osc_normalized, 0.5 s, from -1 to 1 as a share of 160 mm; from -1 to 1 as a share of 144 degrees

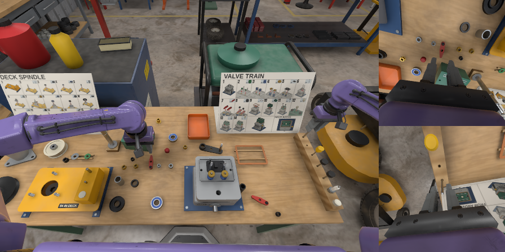R 567 -542 115, 0 0 -100, -2 100 0, 24. L 440 179 131, 0 0 -100, -7 100 0, 28. Base. Camera 124 1 715, 60 1 -80, 1 -100 0

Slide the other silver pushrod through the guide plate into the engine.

[0.000, 0.000, 0.000, 0.000, 0.000, 0.000, 1.00, 0.000, 0.000, 0.000, 0.000, 0.000, 0.000, 0.40, 0.000, 0.000, 0.000]
